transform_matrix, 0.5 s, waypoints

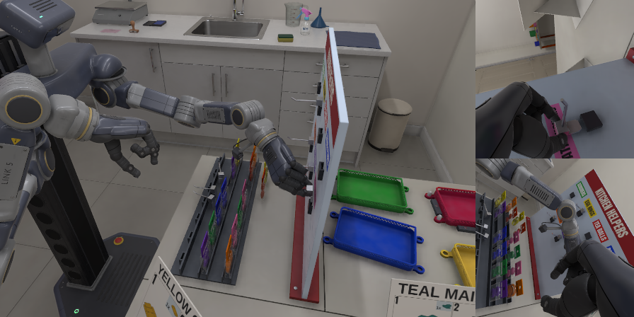R 427 -262 391, 29 0 -96, 55 82 17, 15, tips 15 25 125, 15 67 126, 6 43 75, -10 40 66, -21 39 59. L 762 -126 262, 85 -1 -53, 0 100 -1, 7, tips 15 -30 124, 15 -61 125, 7 -45 62, -10 -42 56, -22 -42 51. Base. Camera 705 -726 788, -15 78 -60, 98 18 0
right matrix: -0.783 0.550 0.290 0.427 0.575 0.818 0.002 -0.262 -0.236 0.168 -0.957 0.391; gripper: 0.015; thumb: 0.015 0.025 0.125; index: 0.015 0.067 0.126; middle: 0.006 0.043 0.075; ring: -0.010 0.040 0.066; little: -0.021 0.039 0.059
left matrix: -0.533 0.004 0.846 0.762 -0.003 1.000 -0.007 -0.126 -0.846 -0.007 -0.533 0.262; gripper: 0.007; thumb: 0.015 -0.030 0.124; index: 0.015 -0.061 0.125; middle: 0.007 -0.045 0.062; ring: -0.010 -0.042 0.056; little: -0.022 -0.042 0.051
base: 0.000 0.000 0.000

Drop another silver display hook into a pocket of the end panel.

right matrix: -0.783 0.550 0.289 0.427 0.575 0.818 0.001 -0.262 -0.236 0.167 -0.957 0.390; index: 0.015 0.068 0.126
left matrix: -0.571 0.004 0.821 0.767 -0.009 1.000 -0.011 -0.128 -0.821 -0.014 -0.571 0.239; gripper: 0.006; thumb: 0.015 -0.031 0.124; index: 0.016 -0.059 0.125; little: -0.021 -0.042 0.051
